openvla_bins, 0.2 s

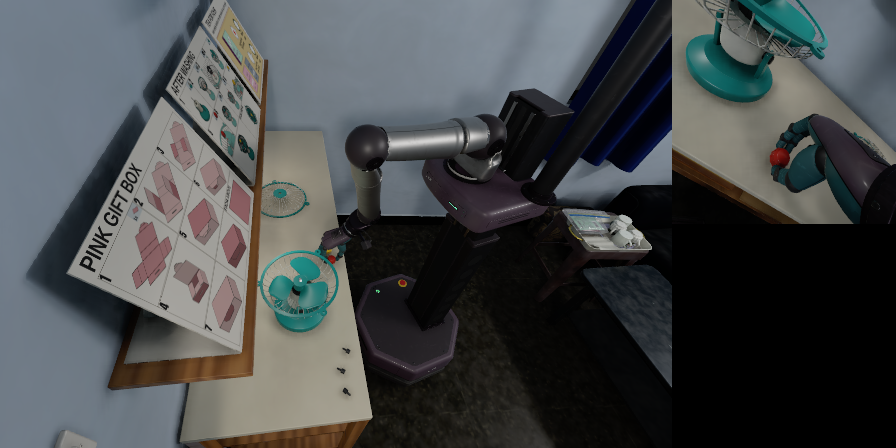R -16 125 1154, -7 69 72, -98 8 -17, 24, tips 15 26 124, 23 65 125, 6 66 125, -10 43 56, -22 41 51. Base. Camera 957, 8 -68 -73

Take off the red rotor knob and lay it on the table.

128 133 133 128 128 128 24 128 128 128 128 128 128 128 128 128 128 128 128 128 128 128 128 128 128
